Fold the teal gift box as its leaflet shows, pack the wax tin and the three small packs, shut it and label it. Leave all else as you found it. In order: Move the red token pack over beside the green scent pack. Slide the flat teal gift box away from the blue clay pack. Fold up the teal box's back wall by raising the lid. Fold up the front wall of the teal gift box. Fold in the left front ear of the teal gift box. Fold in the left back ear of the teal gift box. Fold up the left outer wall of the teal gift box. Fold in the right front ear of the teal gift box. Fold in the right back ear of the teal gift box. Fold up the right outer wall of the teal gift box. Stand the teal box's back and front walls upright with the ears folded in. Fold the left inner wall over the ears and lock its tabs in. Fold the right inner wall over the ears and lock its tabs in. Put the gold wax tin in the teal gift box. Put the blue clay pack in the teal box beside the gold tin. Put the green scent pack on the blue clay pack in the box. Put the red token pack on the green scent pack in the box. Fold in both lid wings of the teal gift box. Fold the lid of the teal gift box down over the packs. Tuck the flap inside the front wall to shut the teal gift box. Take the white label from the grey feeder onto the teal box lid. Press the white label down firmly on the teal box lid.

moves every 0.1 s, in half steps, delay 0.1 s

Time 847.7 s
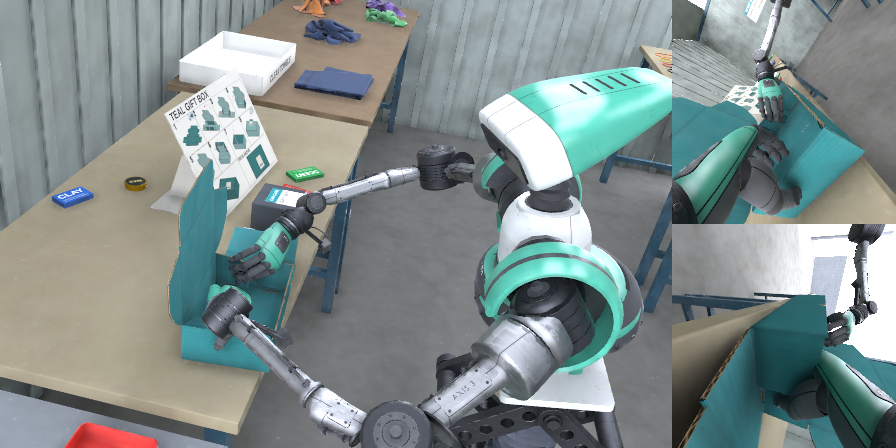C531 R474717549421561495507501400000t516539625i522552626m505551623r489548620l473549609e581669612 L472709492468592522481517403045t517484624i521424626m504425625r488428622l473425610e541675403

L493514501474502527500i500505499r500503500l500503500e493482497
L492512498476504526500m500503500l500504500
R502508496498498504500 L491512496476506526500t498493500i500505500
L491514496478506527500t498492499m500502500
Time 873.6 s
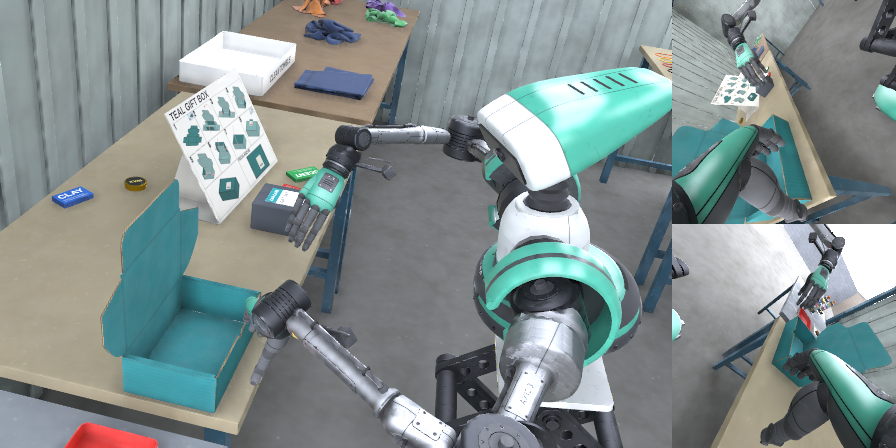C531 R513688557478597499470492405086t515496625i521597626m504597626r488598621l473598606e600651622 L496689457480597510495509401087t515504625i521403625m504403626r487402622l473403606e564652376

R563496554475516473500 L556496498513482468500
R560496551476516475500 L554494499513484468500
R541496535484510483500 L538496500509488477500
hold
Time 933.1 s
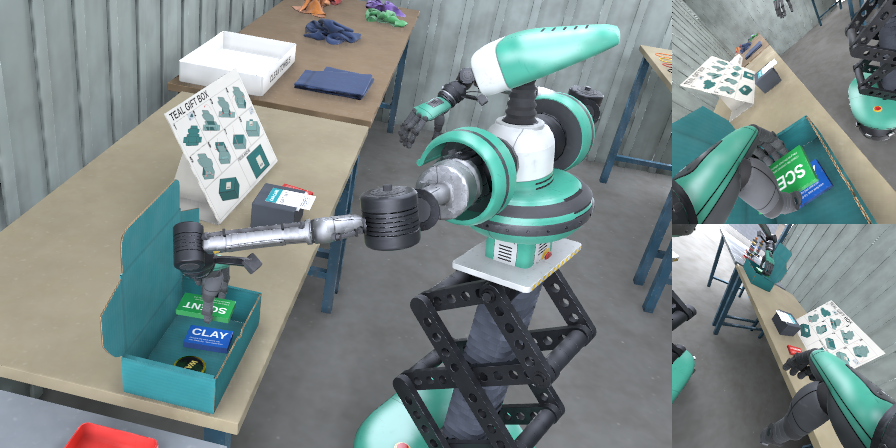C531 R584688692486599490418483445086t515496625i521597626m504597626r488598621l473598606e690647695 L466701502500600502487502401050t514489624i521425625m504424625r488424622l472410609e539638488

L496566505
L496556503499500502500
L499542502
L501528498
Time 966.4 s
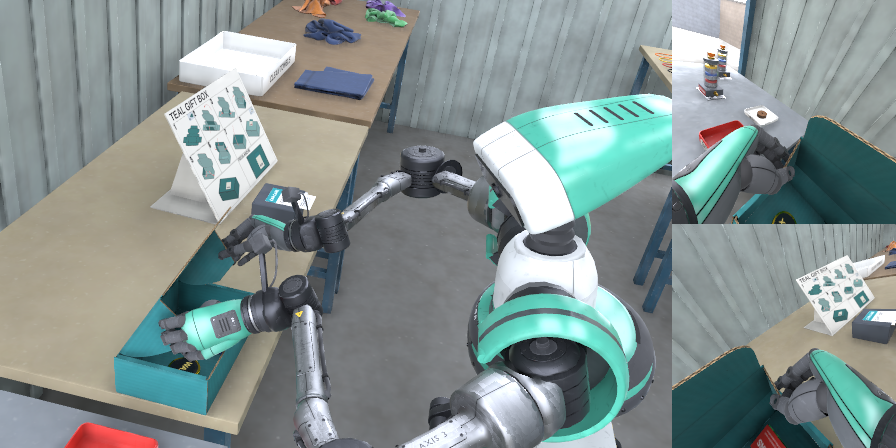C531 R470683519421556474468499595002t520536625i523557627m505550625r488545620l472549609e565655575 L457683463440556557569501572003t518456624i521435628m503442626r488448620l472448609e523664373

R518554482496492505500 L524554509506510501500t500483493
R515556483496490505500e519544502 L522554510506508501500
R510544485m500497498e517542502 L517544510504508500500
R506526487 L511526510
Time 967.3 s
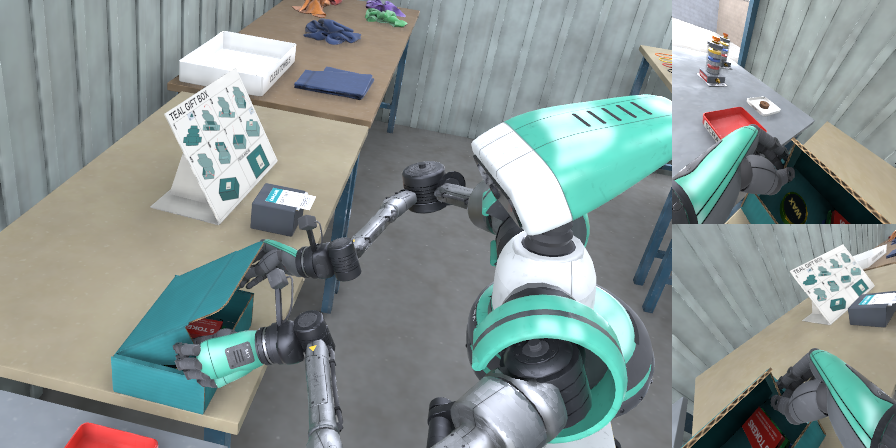C531 R475693517419550471467500594002t518536625i522557627m504548624r488545620l472549609e569665576 L462693463438551560570500571004t517458624i521435628m504443626r488448620l472448609e527671370

R495508491501494494500t500499500i500501500m500500499 L498506504498508495500t499500500i499500500m499500500
R495510493t500499500m500501500r500501500l500501500 L496506500496506494500t499501500i499499500m499499500r500499500l500499500
R493508497501494494500t500499500i500503501m500503500r500503500l500503500 L495506497496506494500t499502499i499499499m500498499r500497500l500497500
R495508497501494494500t499499499i500506501m500504500r500504500l500504500 L495506496t499503499i500499499m500497499r500496500l500496500
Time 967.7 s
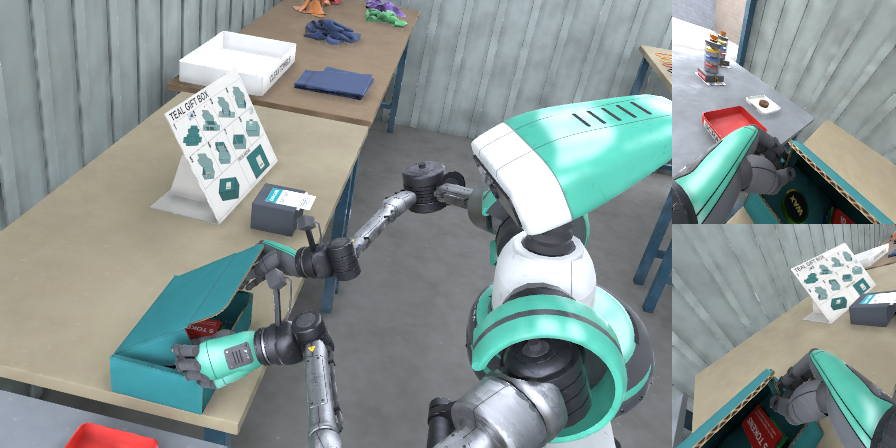C531 R474694517420552471466500594005t519533625i522558628m504548624r488545620l472549609e569665575 L462694462440552561571499570007t517459625i521432628m503443626r488448620l472448609e527670369

R496504498503496495500t499497499i500505499m500506500r500506500l500505500 L498504495497504496500t500505500i500498499m500495500r500495500l500494500
R510500498t498491500i499506497m500512501r500515501l500515500 L511498492497502496500t499512500i500497498m500490500r500491501l500488500
R525494499502498496500t497487500i499509495m500518501r500519502l500515500 L527492486t499516501i500493498m501485500r500485501l500485500e508486484
R541490502501494498500t497484500i499520494m500520501r500521501l500520500 L535488477498506499500t498519501i500489497m501486500r500481501l500485500
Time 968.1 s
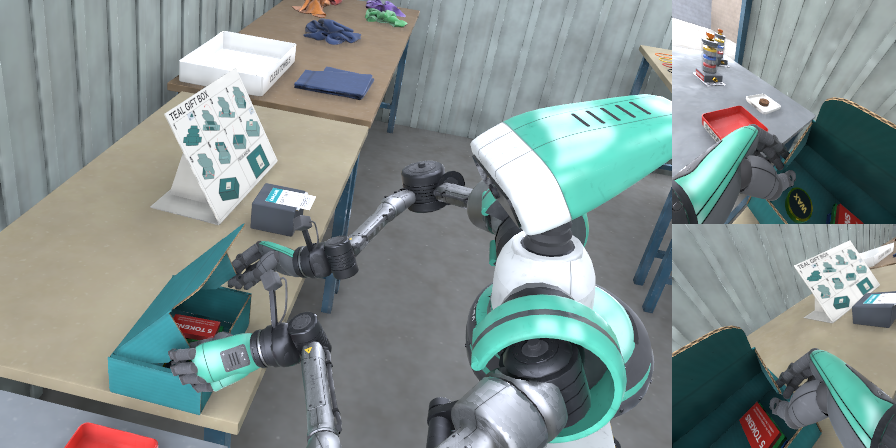C531 R474695516422554470464500593014t518530624i521564627m504555624r488553620l472556609e569664576 L462695461443555561572499569017t517464624i521429627m503437625r488442621l472440609e528669367

R547488509500488500500t498488500i500522496m500516501 L536486466500512500500t499519500i501484497m500484500l500484500
R542488529500480500500t499494500i500510501r500510500l500512500 L523486451500522500500t499519500i500485499m500484500r500485501l499480499
R533486547498474499500t500499500i500498503m500504500r500507500 L506486441500530500500t500519500i500486501m500482500r500484501l500480498
R520482565498466499500m500502500 L485484430500536500500t500516500m500485500r500483500l501484496
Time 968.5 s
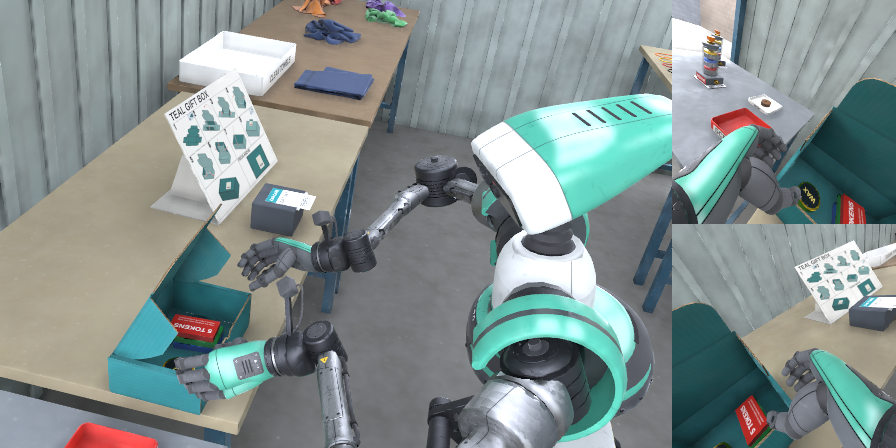C531 R483693518425555464457500590051t515515625i521585622m504576625r488574622l472576610e578662581 L469692455448555565578499563057t515487625i521413624m504417625r488422622l472419610e534665358

R511478574500462500500t500501500i500495501 L473482427498538499500i500495501m500492500r500486499
R503466563505462498500 L466480437495538502500i500498500
R502458538509464495500 L464484454491536505500
R498442499514466494500 L465490476485532508500
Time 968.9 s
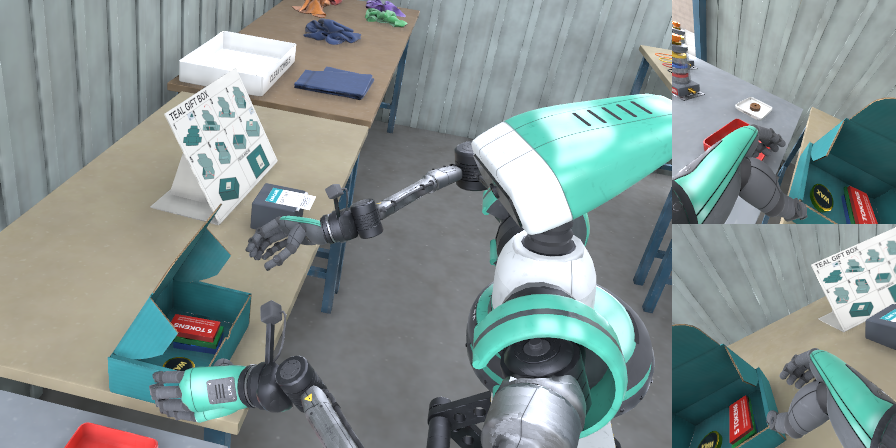C531 R486689531437556447436500577048t515515625i521578625m504578625r488578622l472580610e599653588 L465689442466557575591500541085t515503625i521404625m504404626r488403622l473403606e549654344

R498434468517470493500 L468496493479530512500
R499428442522470491500 L471498506475530515500
R501428434526472488500e449474495 L471500510475528515500
R500430427528472489500e431468487 L472500511473528514500
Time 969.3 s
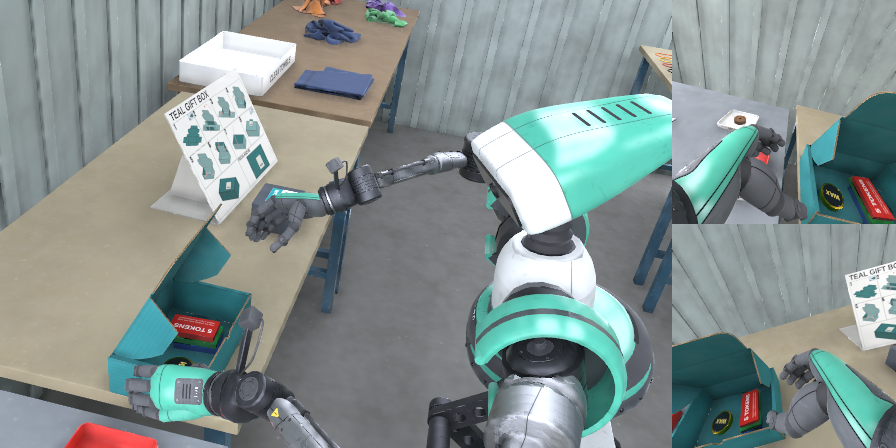C531 R486676526452566442421496561047t515516625i521578625m504578625r488578622l472580610e598649589 L459688439479564573598511519085t515503625i521403625m504404626r488402622l473403606e549653344

R496434425528474489500 L472502511473528514500
R492442421529478490500 L472500511473528514500
R488446419532482489500 L474500512475528515500e471486519
R483454414534486490500 L474500512475528515500
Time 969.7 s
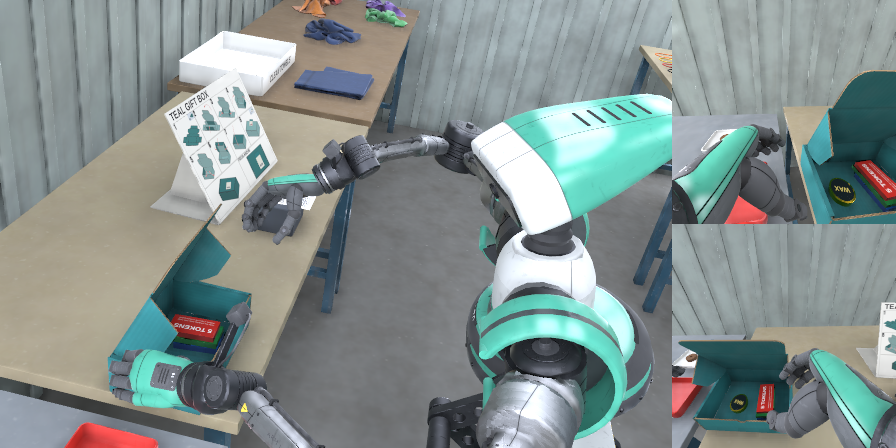C531 R486662509470581451410492543047t515516625i521578625m504578625r488578622l472580610e578640583 L453689441486577563597522494085t515503625i521403625m504404626r488402622l473403606e541651349

R481458411535488492500 L472500511473528514500
R481462406537488493500e402442422 L474502512473528514500
R478464407538488494500e412436411 L474500512473528514500
R478464407539490492500e418436398 L474502512473528514500
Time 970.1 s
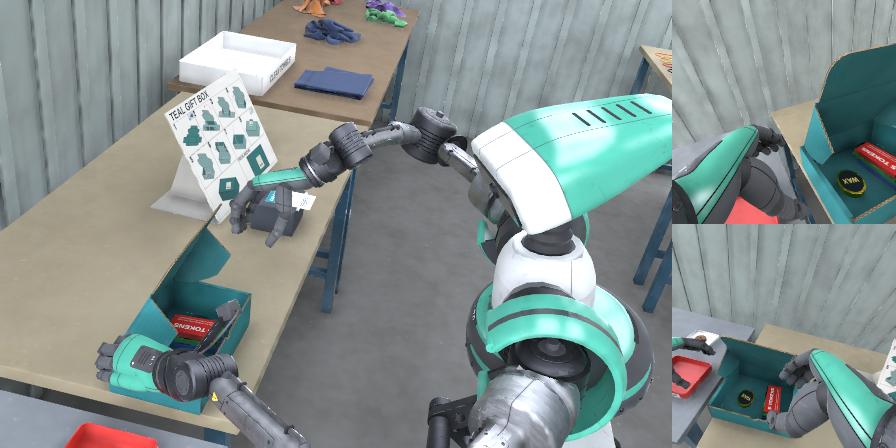C531 R483655494478592467406490533047t515516625i521578625m504578625r488578622l472580610e562632572 L448689443490585552592528474085t515503625i521403625m504404626r488402622l473403606e536649352

R479464406537490493500e429442388 L474500512474528517500
R479466406537490493500e443446384 L474502512475528515500
R480468408537490493500e454452378 L474500512475528515500
R486478436527494495500e473468412 L474500512473530514500
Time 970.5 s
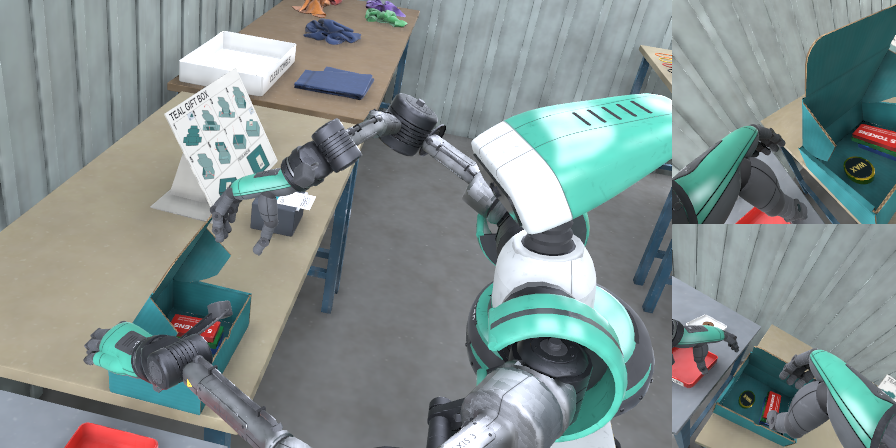C531 R479648476485599491404488523047t515516625i521578625m504578625r488578622l472580610e548620550 L443690445490592538582529451085t515503625i521403625m504404626r488402622l473403606e530649358

R494490471 L474502512473528514500
L475500515473528514500
L477502516474528517500
L475500515474528517500
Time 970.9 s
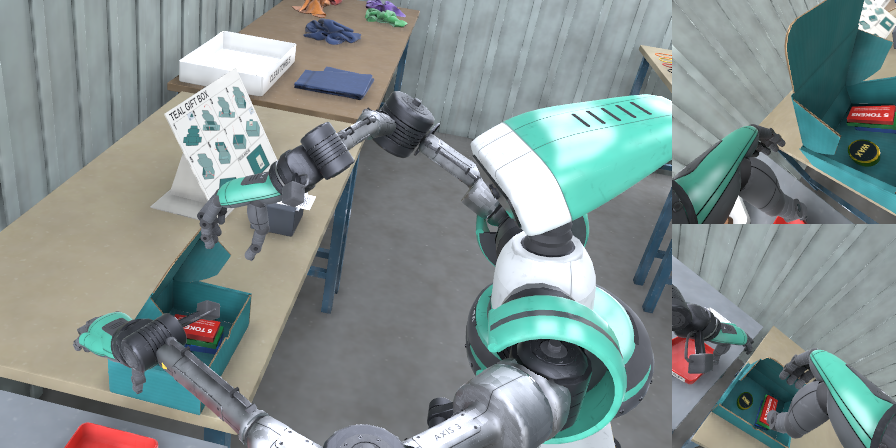C531 R477646468488599503403487519047t515516625i521578625m504578625r488578622l472580610e544616538 L438691447488597523568525431085t515503625i521403625m504404626r488402622l473403606e524649366

L475502510475528515500
L474502512473528514500
L474502512473528514500
L475502515475528515500
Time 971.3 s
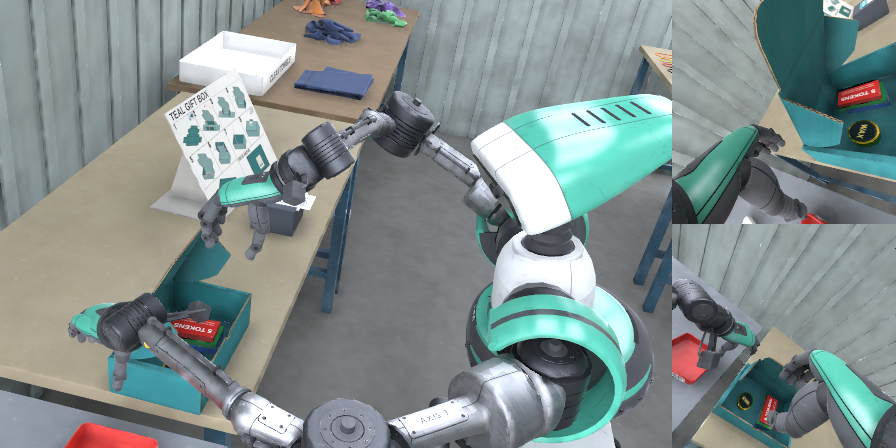C531 R477646468488599503403487519047t515516625i521578625m504578625r488578622l472580610e544616538 L432691449480598507547516413085t515503625i521403625m504404626r488402622l473403606e518648377

L478502514475528515500
L481510516478524514500
L484520519481520511500
L490538526486514506500
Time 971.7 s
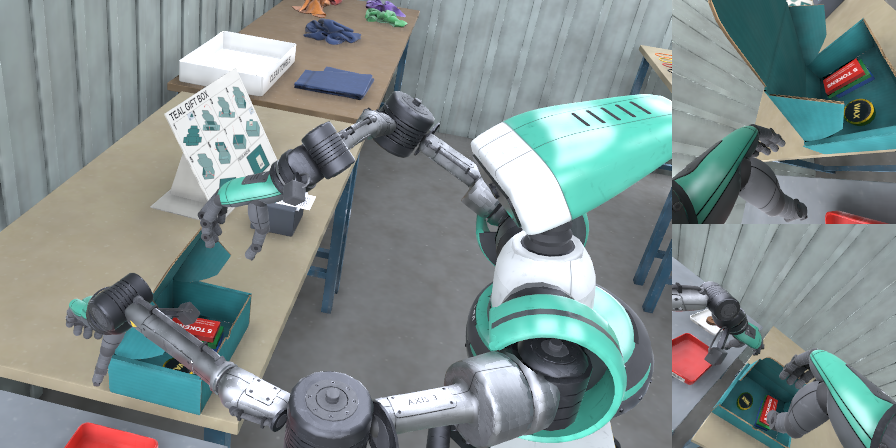C531 R477646468487599503403487519047t515516625i521578625m504578625r488578622l472580610e544616538 L427692452472596496531505405085t515503625i521403625m504404626r488402622l473403606e515648384

L494550535491508505500e490512540
L499562539496504503500e493518534
L502566541
L504550529
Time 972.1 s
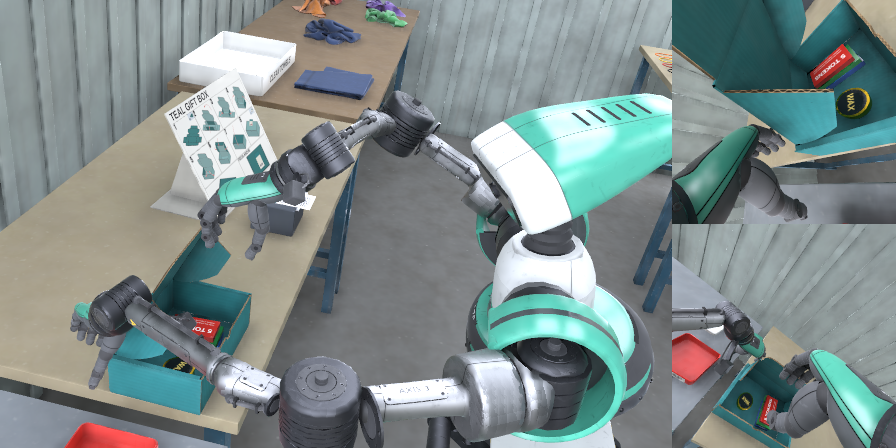C531 R477646468487599502403487519047t515516625i521578625m504578625r488578622l472580610e544616538 L425703459468594492524499403085t515503625i521403625m504404626r488402622l473403606e513652393

L502520514
hold
R503498499
hold
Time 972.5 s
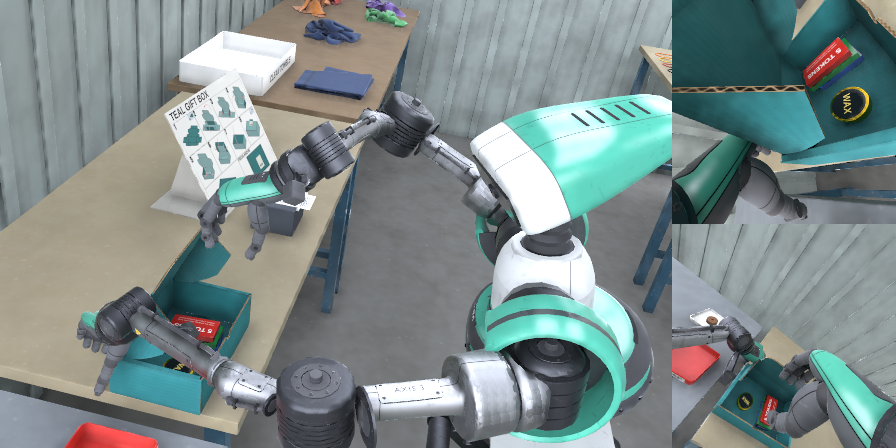C531 R477646468487599502403487519047t515516625i521578625m504578625r488578622l472580610e544616538 L426708462468594492524500403085t515503625i521403625m504404626r488402622l473403606e513654395

hold
R456506512
R416512522499502502500 L501500498
R406528524501504503500 L506504496500498500500
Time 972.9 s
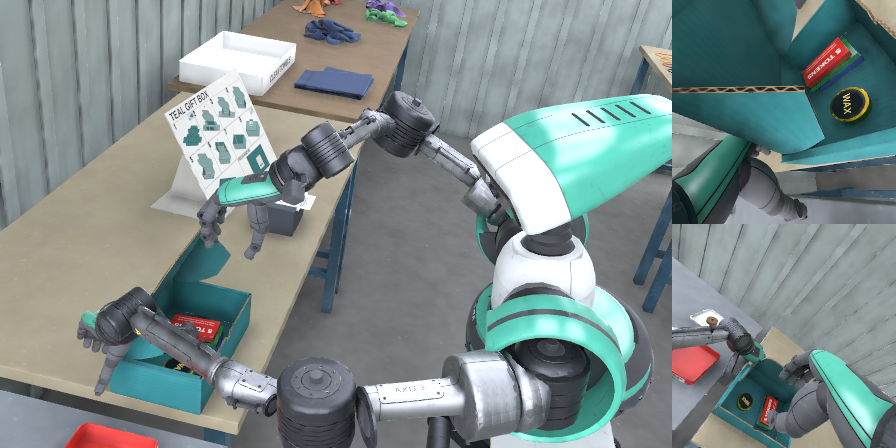C531 R474646469487599502403487519047t515516625i521578625m504578625r488578622l472580610e544617538 L426708462468594492524500403085t515503625i521403625m504404626r488402622l473403606e513654395

R430540517e486520482 L516508494
R472554507e490522502 L523510493499496502500
R514560498e498520519 L525510494500496504500
R549568490e502520528 L518510495
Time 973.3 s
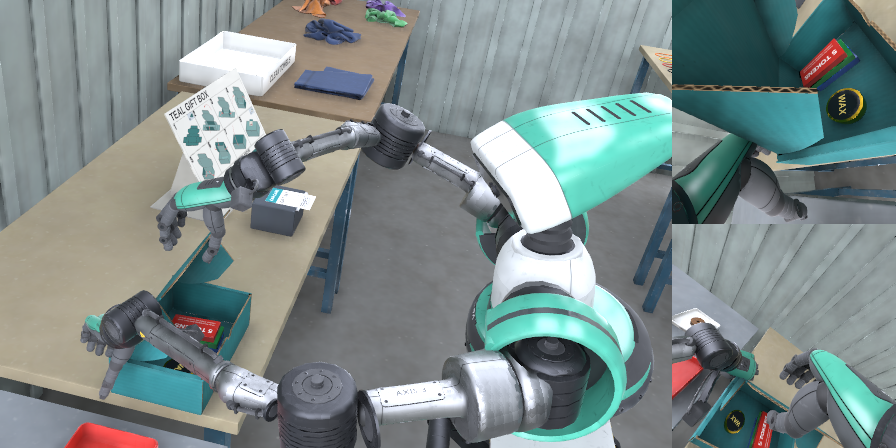C531 R461655472487599503403486521047t515516625i521578625m504578625r488578622l472580610e541623536 L429709461468594491526500404085t515503625i521403625m504404626r488402622l473403606e514653389

R566560487
R571558485
R570564485 L502502501500500500500
R564570486
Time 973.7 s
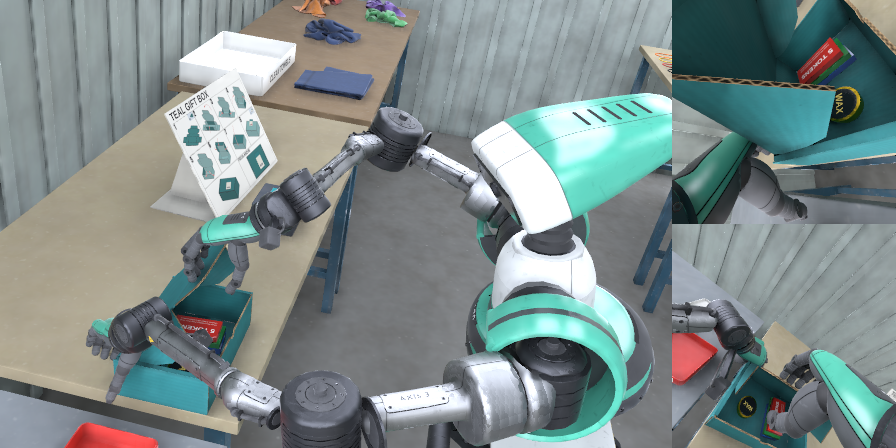C531 R473668470486599503403485521047t515516625i521578625m504578625r488578622l472580610e541626541 L430710460467594491527500404085t515503625i520403625m504404626r488402622l473403606e514653388

R557576487e497522510
R549580490e496524505 Li501500501
R542584491m500498500e494526499
R535582492
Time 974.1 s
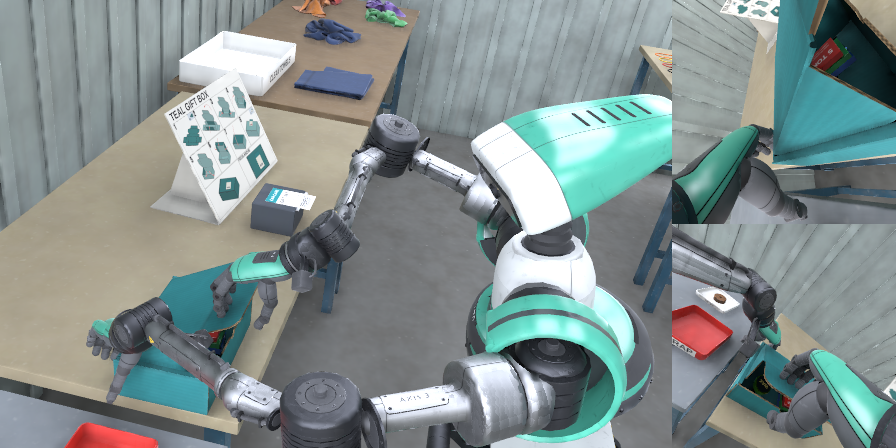C531 R483681468485599503403485521048t515516625i521578625m504579625r488578622l472580610e541630542 L430710460468594491527500404086t515503625i520402625m504404626r488402622l473403606e514654388

R528580493m501498500 Li501502500
R518572495 Li501502500
R510564498
R503556499e495520496
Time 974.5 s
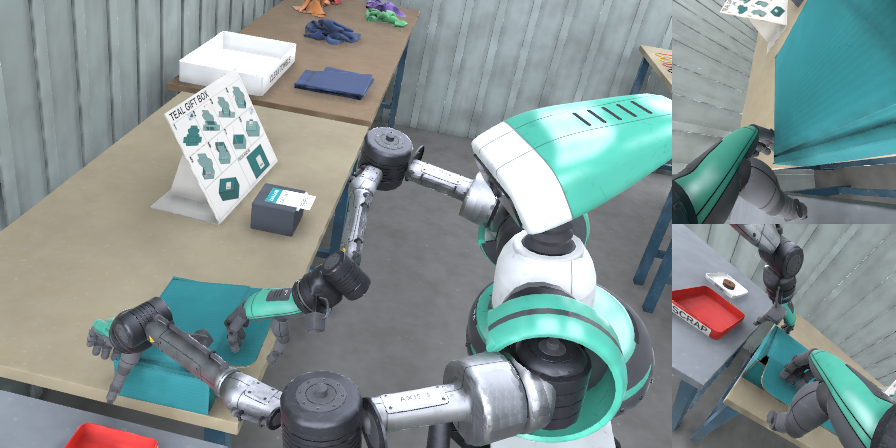C531 R489698466486599503403485521047t515516625i521578625m504578625r488578622l472580610e539638541 L430710460467594491527500404085t515503625i521404626m504404626r488402622l473403606e514653388

R498550499
R493542501m500498500
R492544503i501500501
R492534503500500496500m499501500
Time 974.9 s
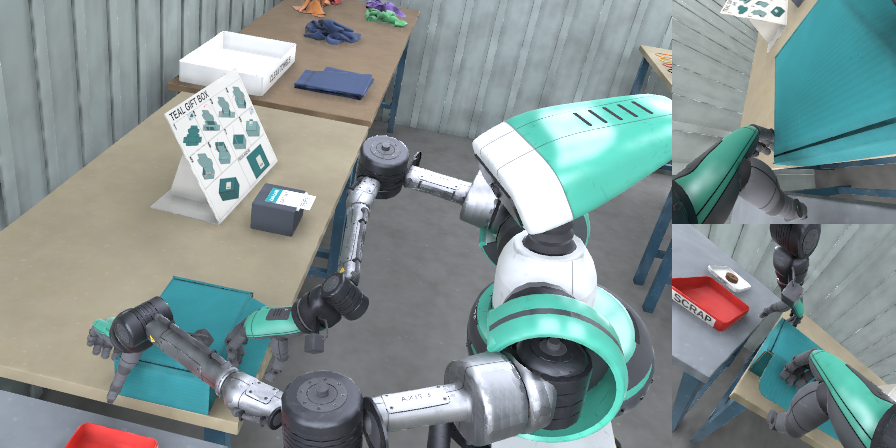C531 R489705466484599503404484521047t515516625i520579625m505577625r488578622l472580610e538640540 L431710460467594491527500404085t515503625i521404626m504404626r488402622l473403606e514653388

R496518503
R516500499i501504501 Li501500500
R537490493m500503501
R547478489500500500500i501504501
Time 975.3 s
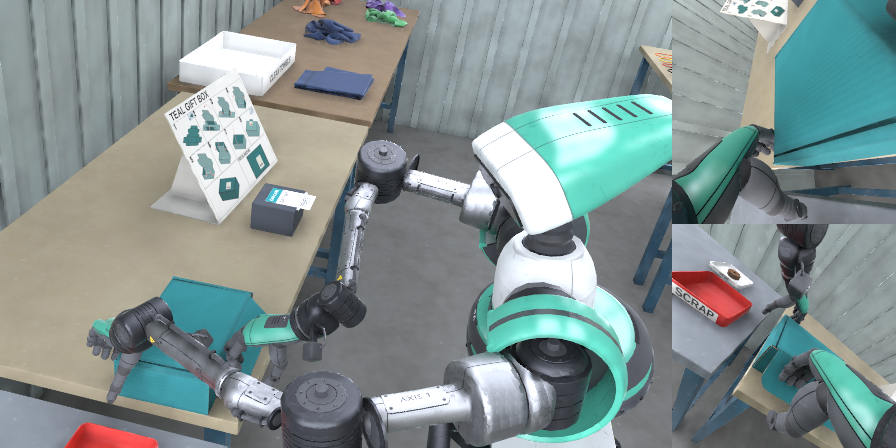C531 R491708466485599503403485521046t515516625i521576626m504577625r488578622l472580610e538642540 L430710460467594491527500404085t515503625i521403626m504404626r488402622l473403606e514653388

R549470486502500505500i500503500e498480490
R541458480503500512500
R532452475505500518500i500500499 Li500500499
R518466482504500515500i500499500
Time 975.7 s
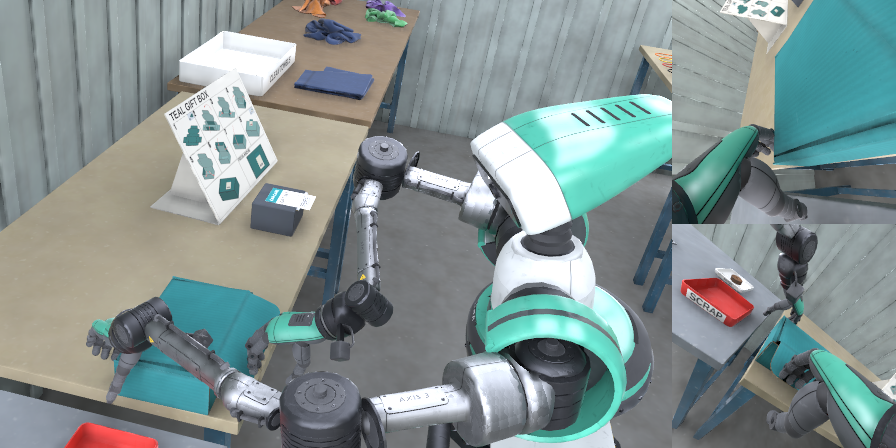C531 R499703463481598504404481520048t515516625i521579626m504578626r488578622l472580610e538639539 L430710460467594491527500404085t515503625i522403626m504404626r488402622l473403606e514653388

R506486492
Ri500499500 Li500499500
hold
hold
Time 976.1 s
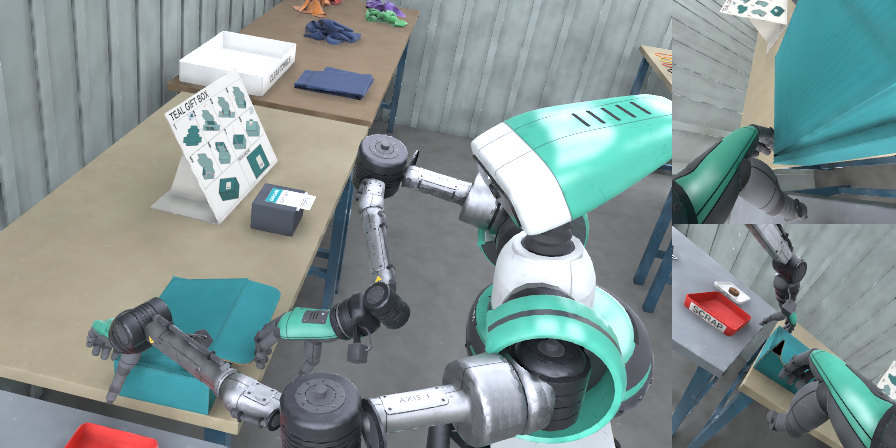C531 R501699461474597505406474520048t515516625i521579626m504578626r488578622l472580610e537637536 L430710460467594491527500404085t515503625i521403625m504404626r488402622l473403606e514653388

hold
R501506503t500506500i500494500m500494500r500494500l500496500 L505498498500498500500i499500501
R502510505500498500500t500512500i500489500m500488500r500489500l500490500 L509498495
R503514508500496500500t500512500i500488500m500487500r500488500l500489500 L512500494500496500500
R503514508500496500500m500495500 L512500494499496502500
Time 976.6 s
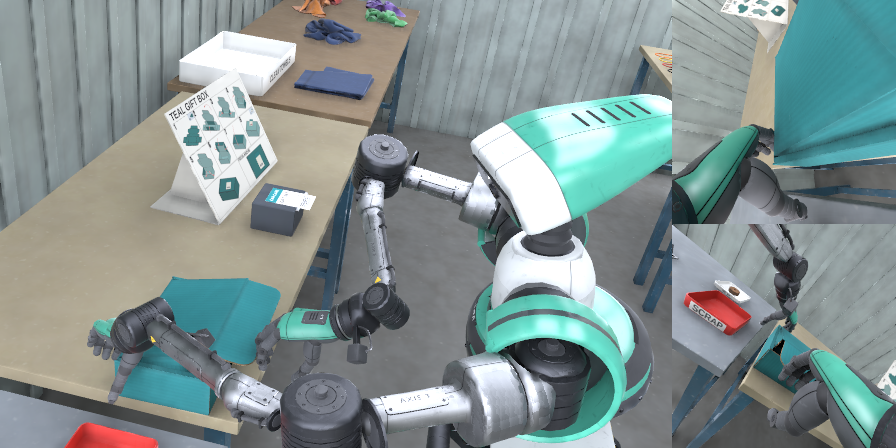C531 R501700461474597505405474520037t515521625i521573626m504572626r488573622l472576610e537638536 L431710460468594491528500404086t515503625i520402626m504404626r488402622l473403606e514653387

R501514507500496500500t500509498i499495499m500497499r500494500l500493500 L511500496499496502500i501501500
R499512506500496500500t500501500i500498500m500497500r500498500l500497500 L511498496500496500500
R490508506t500503499i500498499m500498499r500498500l500497500 L508500497
R480502506t501512496i500493498m500496498r500499500
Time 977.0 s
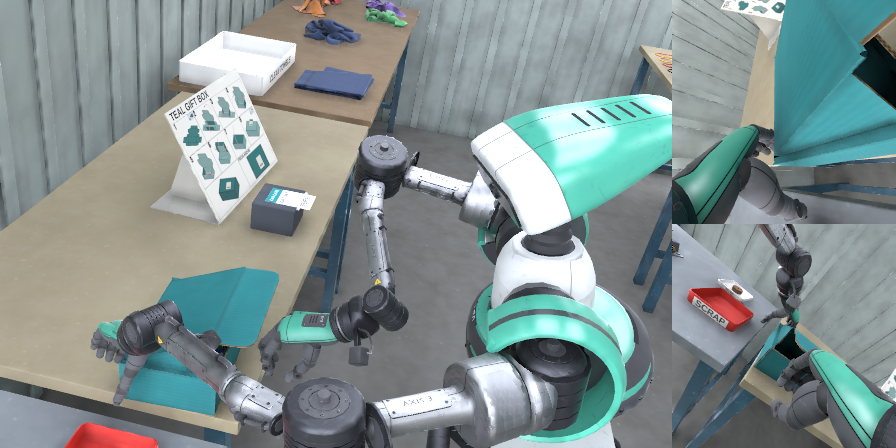C531 R501703463474597505405474517018t515531624i521564625m504565625r488564622l472566610e538639538 L433710459467594489531500405085t515503625i521403626m504404626r488402622l473403606e515652385

R471500506t500501500i500499500m500499500e502494505
R468498507t500508498i500496500m500497500e502492501
R466496506t499494502i500503501m500500501 Li501501499
R462494506t500502500i500499500m500499500
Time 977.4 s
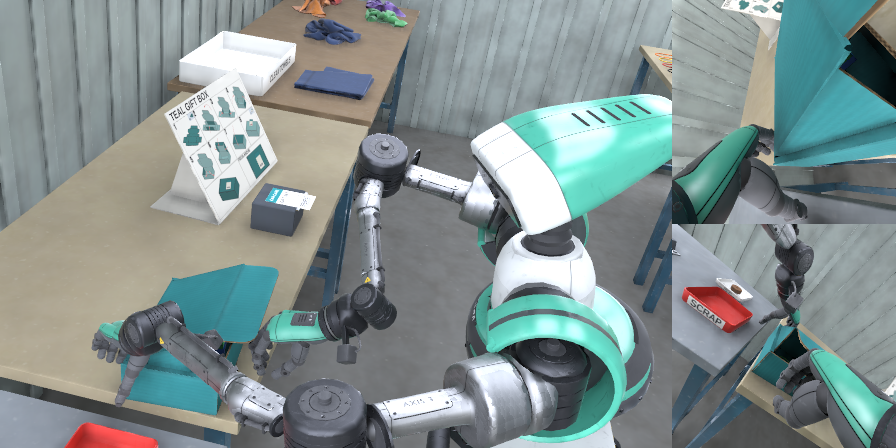C531 R496703464474597505405474517011t516536623i521561625m504562625r488563622l472565610e538638539 L434710459468594489532500405085t515503625i521403626m504404626r488402622l473403606e515652384

R456494508t499494502i500502501m500501501
R454494509 Li500499500
R454492509t500496501
R454492507e500494500 Li500499500
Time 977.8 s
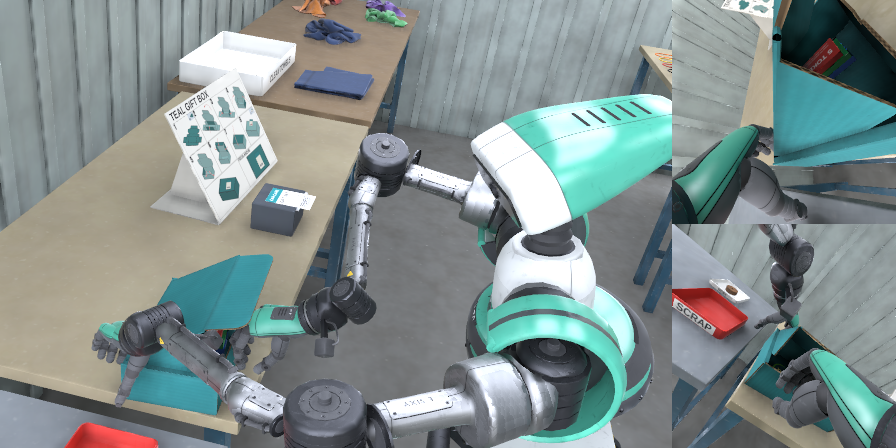C531 R486702465475597505405474517015t515532624i521562626m504562626r488563622l472565610e538638540 L434710459468594489532500405085t515503625i521404625m504404626r488402622l473403606e515652384

R457496506e499496497 Li500499500
R462500506499500497500e499498497 L501498498
R473506505499500493500
R485512504498500490500
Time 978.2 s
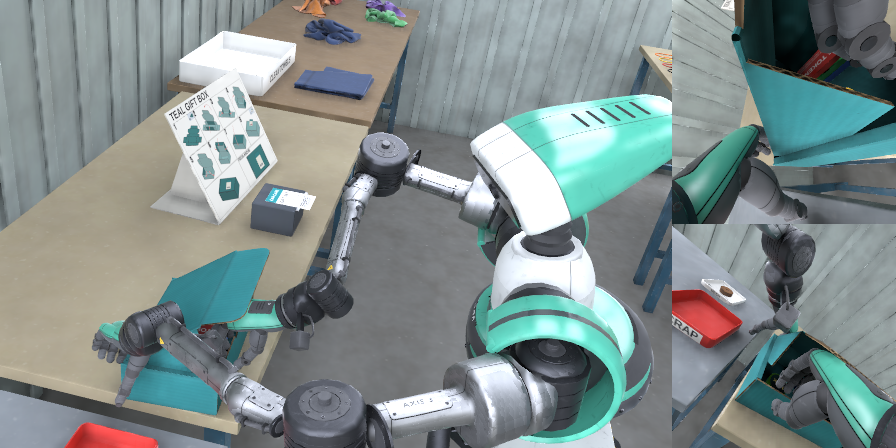C531 R478702467475597504405475517016t515531624i521562626m504562626r488563622l472565610e538638540 L434710459468594489531500405085t515503625i521403625m504404626r488402622l473403606e515652384

R495512502 Li500500501
hold
hold
Li501502500
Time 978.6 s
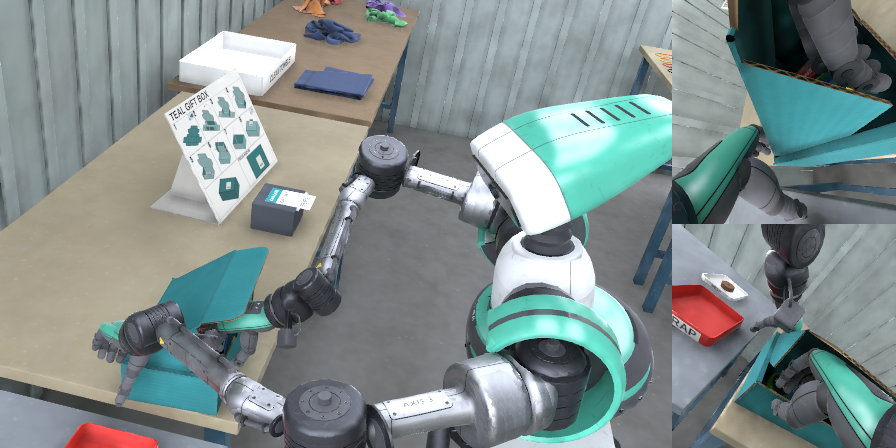C531 R476703467480598504404479517016t515531624i521562626m504562626r488563622l472565610e538639539 L434710459468594489531500405086t515503625i521402626m504404626r488402622l473403606e515652384

R503498499500498500500
R511490501500494500500
R521480503500490500500 Li500501500
R537480502499490497500
R550486497500494496500
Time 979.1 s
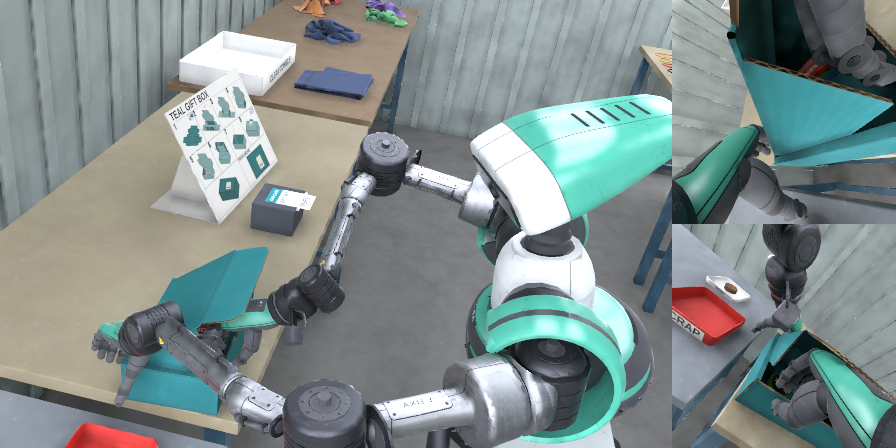C531 R479701468480598503403479512016t515531624i521562626m504562626r488563622l472565610e540637543 L434710459468594489531500405085t515503625i521404625m504404626r488402622l473403606e515652384

R561490494500498491500e506488510
R564492491499500488500e505488504
R568492493499500484500e505492509
R570496493498500481500e504492506 Li500499500
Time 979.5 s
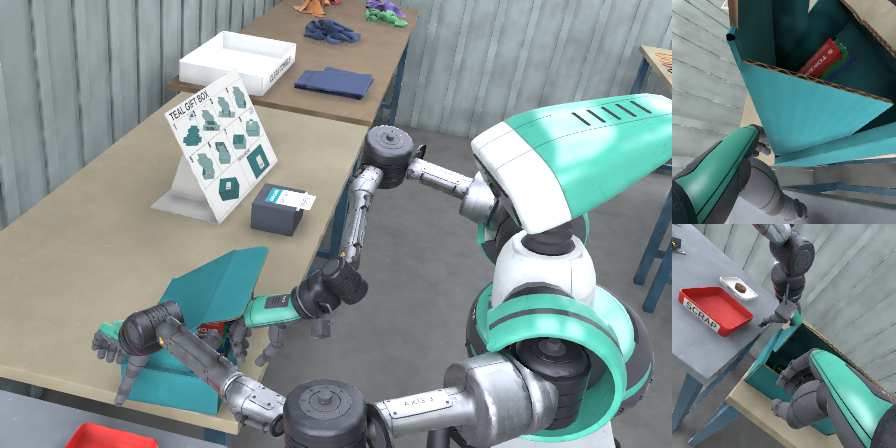C531 R490699466484599502402484511016t515531624i521562626m504562626r488563622l472565610e541635544 L434710459468594489531500405085t515503625i521404625m504404626r488402622l473403606e515652384

R567492494499500479500e504494506
R563492493498500481500e503496504
R543496494500500487500
hold
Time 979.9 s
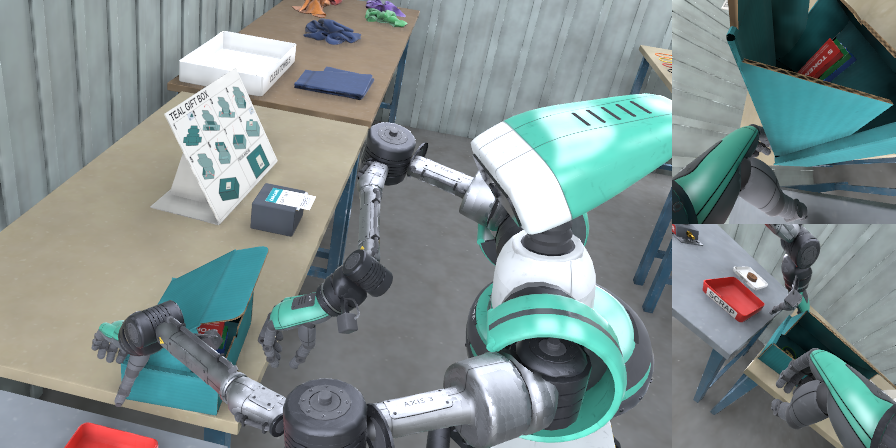C531 R505698465498600500401498511016t515531624i521562626m504562626r488563622l472565610e541635546 L434710459468594489531500405085t515503625i521403625m504404626r488402622l473403606e515652384

hold
hold
R488456501498500486500
R474412503496502471500
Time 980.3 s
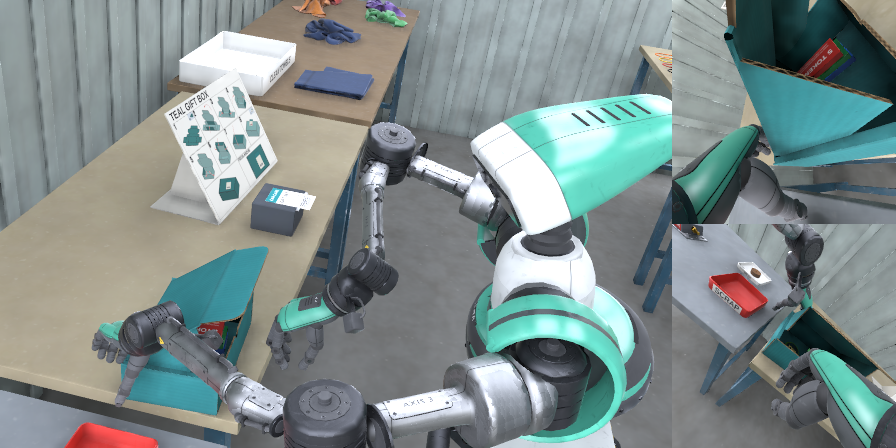C531 R506698465500600501401500511016t515531624i521562626m504562626r488563622l472565610e541634546 L434710459468594489531500405085t515503625i521403625m504404626r488402622l473403606e515652384

R467388504495502464500
R470398503494500466500e503470490
R468426502494500475500e499476484 Li500501500
R465458503498500486500
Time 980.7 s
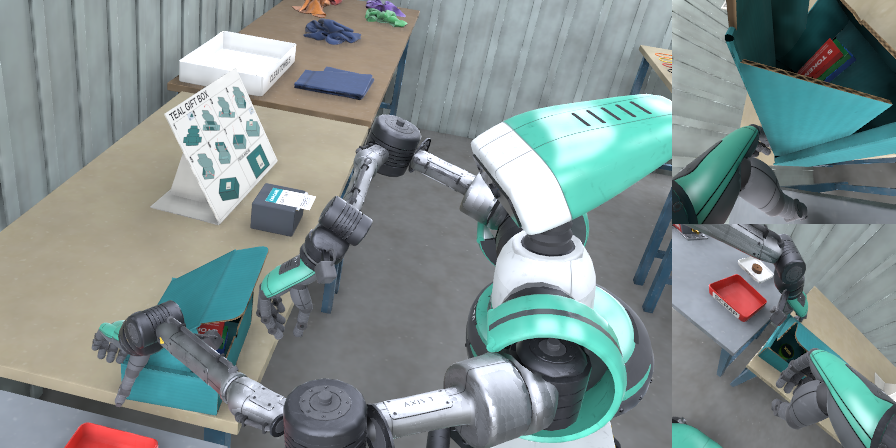C531 R501677465524597497404524511016t515531624i521562626m504562626r488563622l472565610e542628544 L434710459468594489531500405085t515503625i521403625m504404626r488402622l473403606e515652384

R467488504
R470502503
R474510503500500500500
R478514505 Li501500500
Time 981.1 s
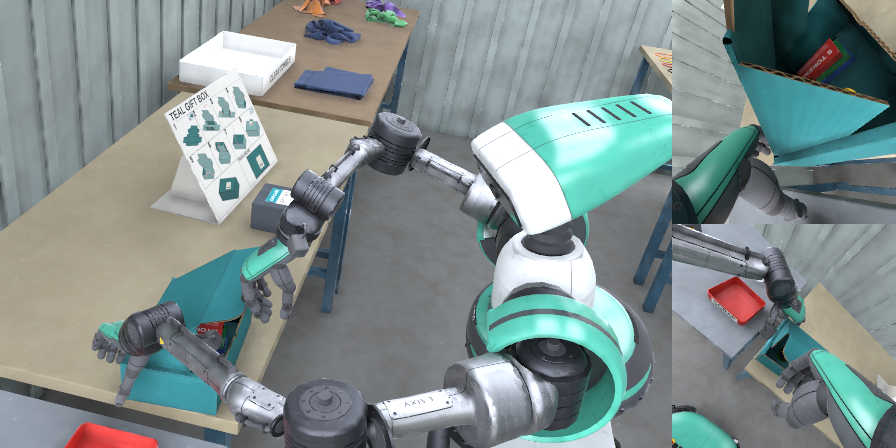C531 R495674466528596497405528511014t515531624i521562626m504558625r488563622l472565610e541628542 L434710459468594489532500405085t515503625i520403625m504404626r488402622l473403606e515652384

R478520505499500502500m499506501
R480528504499500506500
R480534504500500509500m499509502 Li502501501
R480538504502502510500m499511503
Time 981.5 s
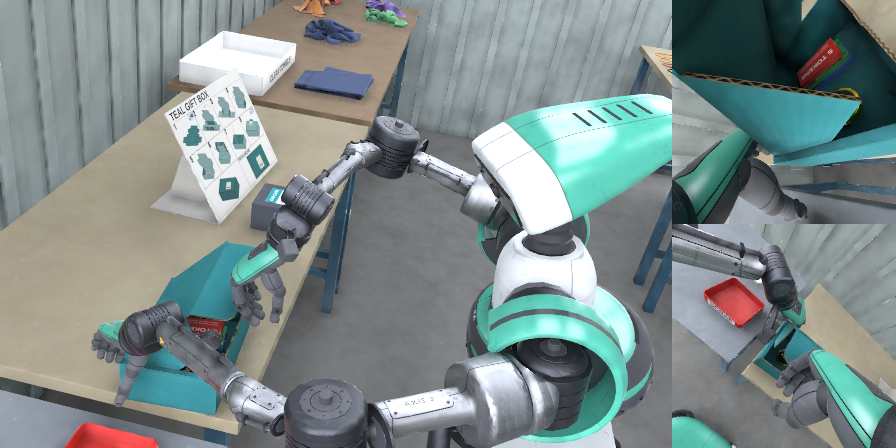C531 R491677466526596496404527510013t515531624i521562626m504556623r488563622l472565610e541630542 L433710459468594489532500405086t515503625i520402625m504404626r488402622l473403606e515652384

R480538504501502512500m500511503 Li503502501
R482540505501500512500m500510502
R482540505502500514500m500508502e501510507 Li502503501
R483542503502500519500e500508504 Li502503501
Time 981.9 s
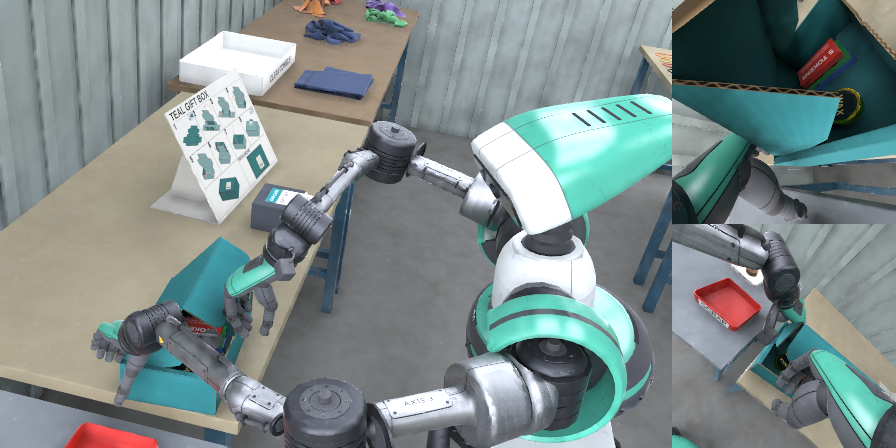C531 R488685467519598497402519511016t515531624i521562626m504563625r488563622l472565610e540633543 L433710459468594489532500405086t515503625i521402625m504404626r488402622l473403606e515652384

R483542503503500521500
R483544503502500523500m500503501 Li502503500
R483544503502500523500m500501500 Li502503500
R486542502502500523500
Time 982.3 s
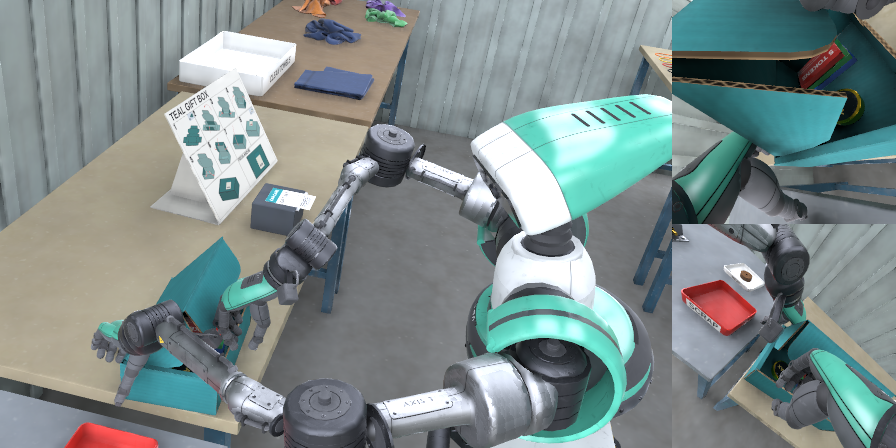C531 R484693467505600499401505511018t515531624i521562626m504566626r488563622l472565610e540635543 L433710459468594489532500405085t515503625i521403626m504404626r488402622l473403606e515652384

R488534501501500521500m500499500
R491530500501500521500m500499500 Li501501500
R493526501501500521500m500499500
R494524499502500519500m500499499
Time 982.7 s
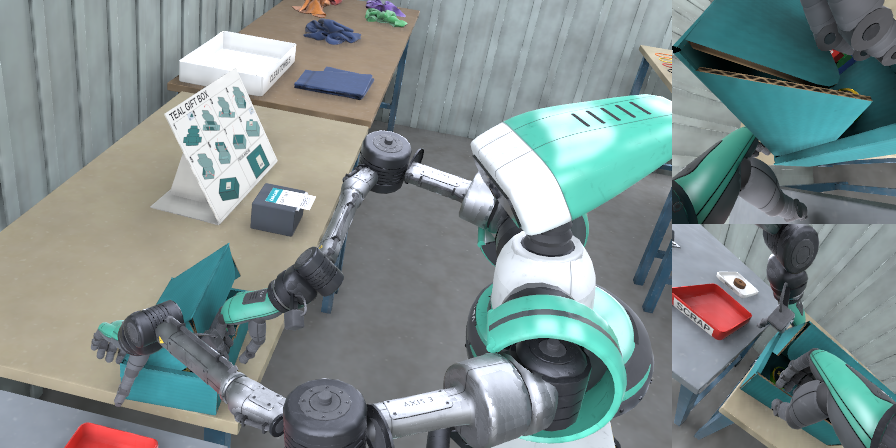C531 R481700467489599501401489511017t515531624i521562626m504565626r488563622l472565610e540638543 L433710459468594489532500405085t515503625i522404625m504404626r488402622l473403606e515652384

R496514500501500512500e498502495 Li501500500
Rm500499500
R500504500
Li501499500
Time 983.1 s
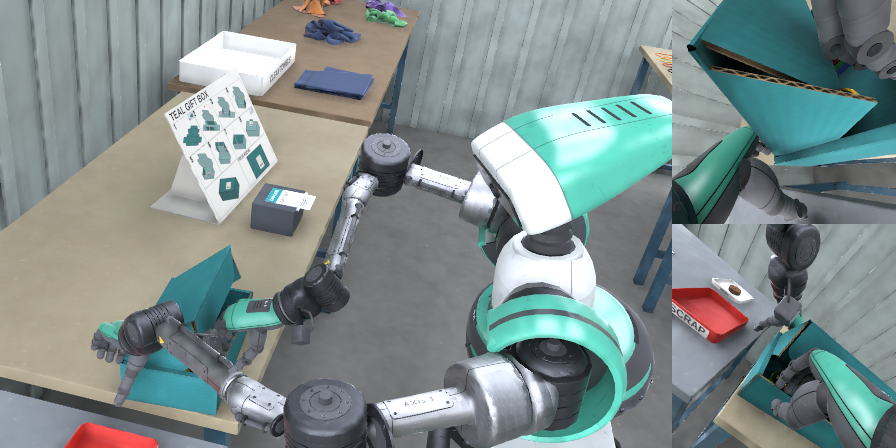C531 R479703467479598502403478511015t515531624i521561625m504562625r488563622l472565610e539639543 L433710459468594489532500405085t515503625i521404625m504404626r488402622l473403606e515652384

Ri500502500 L504498502
L510480498500496500500
L516460494500494500500
Rm500501500 L521450499503498495500
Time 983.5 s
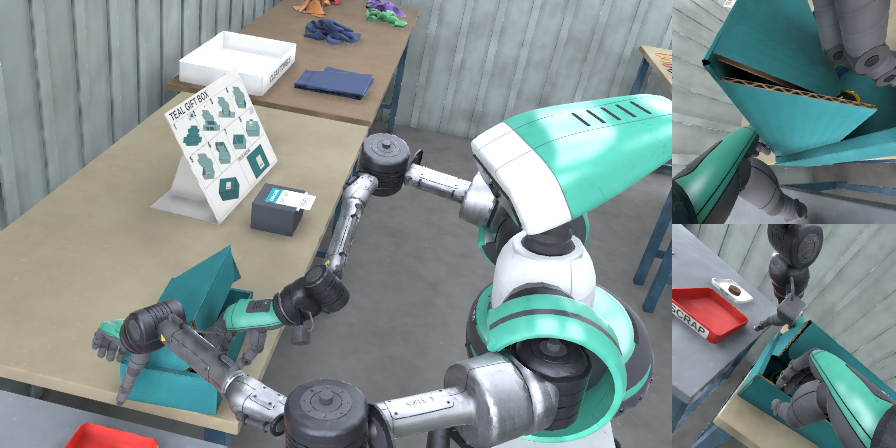C531 R479703467479598502403478511016t515531624i521562625m504562625r488563622l472565610e539639543 L434708458468594489534500406085t515503625i521403625m504404626r488402622l473403606e515652383

L520458505508506488500
Ri500499500 L517468515514514480500i500500501
L518474518516520476500e496502513
L524474518516520476500
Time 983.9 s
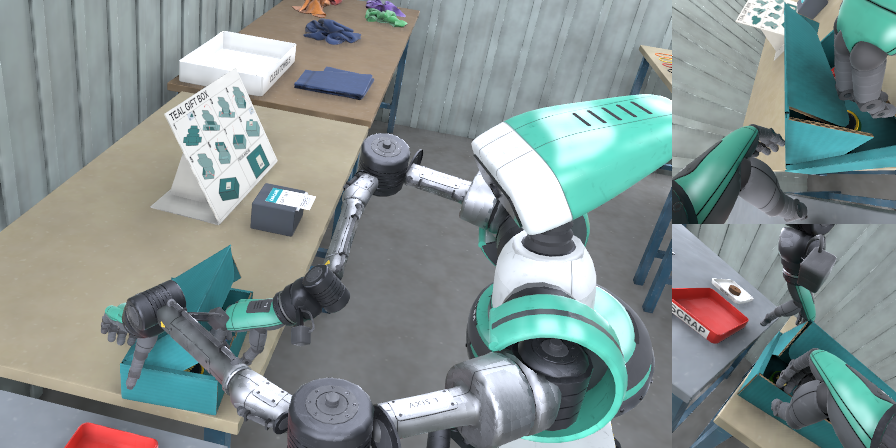C531 R479703467479598502403478511016t515531624i521563625m504562625r488563622l472565610e539639543 L439699461479598498527504404086t515503625i521402626m504404626r488402622l473403606e516650382

L530472517514516480500i500501500
L541472506509510486500
L550470497
L556472494501502498500
